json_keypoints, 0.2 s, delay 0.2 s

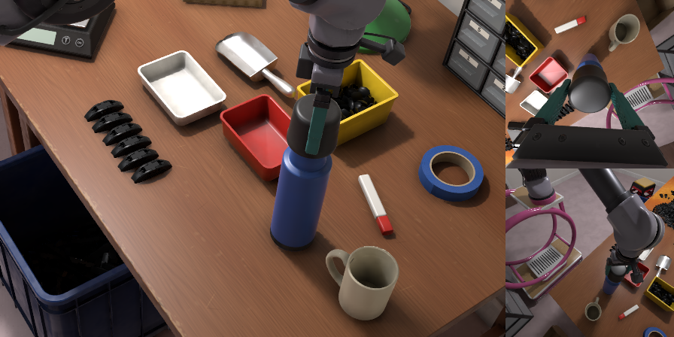R 98 -811 268, 0 0 -100, -72 69 0, 73. Camera -489 -196 1145, 49 -42 -76, -57 -82 9
{"arm": {"points": [98.3, -811.3, 388.1, 131.5, -842.9, 267.9, 64.8, -778.6, 268.3]}}

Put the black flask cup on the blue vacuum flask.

{"arm": {"points": [97.6, -811.6, 352.9, 127.2, -839.7, 232.8, 67.7, -782.5, 233.1]}}
